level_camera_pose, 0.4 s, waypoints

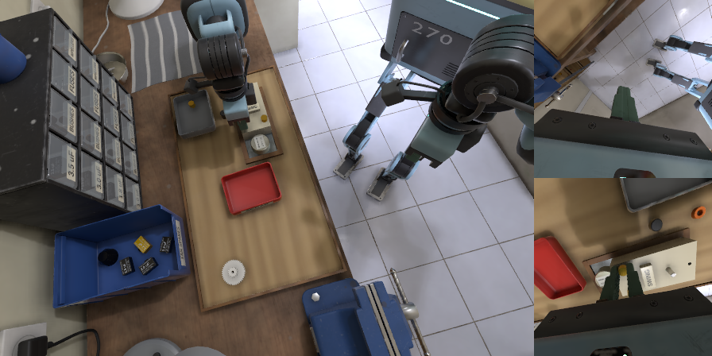R -115 569 364, 0 100 -1, -17 1 99, 14. L 219 447 202, 0 100 -1, 58 0 81, 0. Base. Camera 1532, -9 93 35, 100 9 0
R471642341500600499483501599014 L555612300500600499558500581000 B500500500

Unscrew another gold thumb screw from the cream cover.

R471642341500600500411500546010
